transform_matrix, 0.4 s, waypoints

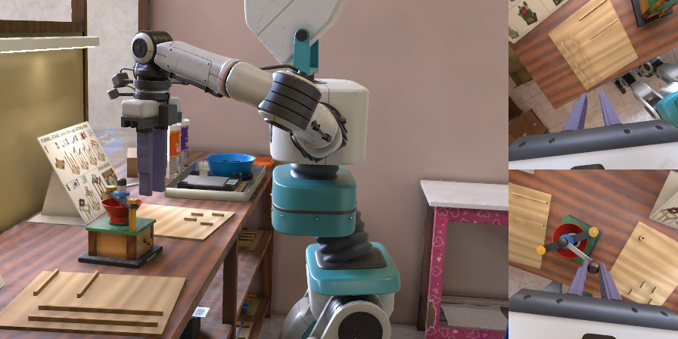R 465 -120 203, 3 5 -100, 8 -100 -4, 26. L 371 370 273, 0 0 -100, -45 -89 0, 30. Base. Camera 170 1712 573, 1 -98 -19, -100 -1 3
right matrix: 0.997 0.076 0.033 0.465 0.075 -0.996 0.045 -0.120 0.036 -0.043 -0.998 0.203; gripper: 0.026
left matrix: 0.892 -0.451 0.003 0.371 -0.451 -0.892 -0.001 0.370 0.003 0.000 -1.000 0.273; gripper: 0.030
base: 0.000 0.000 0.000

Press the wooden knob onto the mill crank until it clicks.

right matrix: 0.960 0.277 0.026 0.483 0.275 -0.960 0.055 -0.126 0.040 -0.046 -0.998 0.201; gripper: 0.014
left matrix: 0.892 -0.452 0.003 0.370 -0.452 -0.892 -0.001 0.370 0.003 -0.001 -1.000 0.273
